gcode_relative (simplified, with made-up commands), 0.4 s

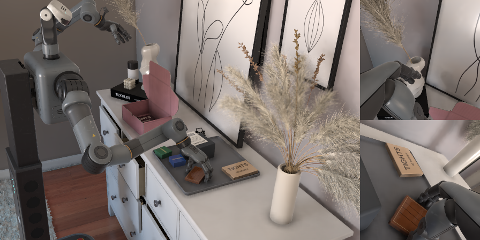R 511 -507 981, 0 -1 -100, 53 -85 1, 80, tips 17 1 125, 28 96 126, 6 99 125, -17 99 121. L 515 220 1366, 39 -50 -78, -75 -66 5, 96, tips 17 13 122, 29 -106 123, 6 -107 125, -18 -107 121. Base. Camera -302 -1630 1922, 48 75 -45, 85 -53 3

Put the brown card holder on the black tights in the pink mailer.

T1 G91 G1 X-0.2 Y0.0 Z-0.9 A0.0 B0.0 C0.0 S59.0
T1 M100 (thumb) -0.3 12.5 0.4
T1 M100 (index) -0.3 -7.6 0.8
T1 M100 (middle) 0.0 -4.1 -0.1
T2 G91 G1 X-1.3 Y1.7 Z0.0
